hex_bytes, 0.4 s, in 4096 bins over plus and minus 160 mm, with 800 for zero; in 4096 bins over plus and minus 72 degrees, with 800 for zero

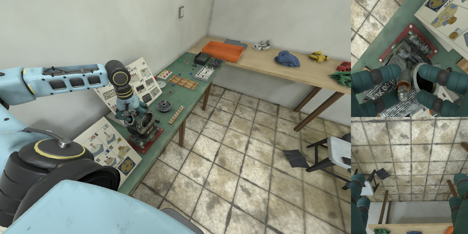R 481 328 57, 17 94 29, -85 0 52, 112, tips 19 -66 131, 19 66 131, -19 66 131, -19 -66 131. L -186 443 380, 0 100 0, -98 0 -21, 18, tips 19 17 109, 19 -17 109, -19 -18 109, -19 17 109. Base. Head 31 49. Camera 1465, 0 75 66, 100 0 0

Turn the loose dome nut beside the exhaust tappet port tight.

8097F87FA8008008000008008008008008008008008008008008008008AC7667F8800800800D78800800800800800800800812806800800800800800800800800
